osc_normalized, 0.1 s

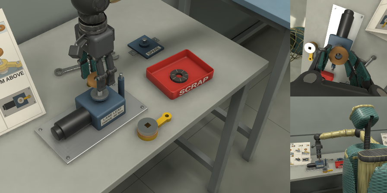R 647 319 148, 0 0 -100, 100 3 0, 51. Camera 38 731 818, 51 -48 -71, -67 -74 2

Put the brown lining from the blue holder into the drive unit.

[0.003, 0.001, -0.004, 0.000, 0.000, 0.000, 0.27]
